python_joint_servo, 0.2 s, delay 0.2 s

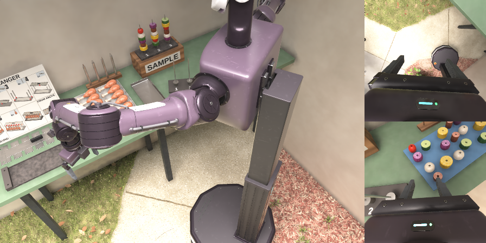R joints 34 81 -99 106 4 -63 -41, 325 -505 79, 37 -61 -70, -85 -52 0, 56. L joints -39 122 17 100 -59 20 121, 451 430 293, 0 0 -100, 0 -100 0, 110. Torso joints 947. Base. Camera -237 761 1245, 37 -54 -76, -86 -50 -7
right.servo_j([0.591, 1.407, -1.736, 1.859, 0.070, -1.100, -0.721])
right.gripper.move(0.056)
left.servo_j([-0.687, 2.133, 0.296, 1.737, -1.037, 0.345, 2.109])
left.gripper.move(0.110)
torso.move(0.947)
base.move(0.000, 0.000, 0.000)

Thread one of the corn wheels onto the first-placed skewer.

right.servo_j([0.581, 1.475, -1.722, 1.564, 0.132, -0.679, -0.834])
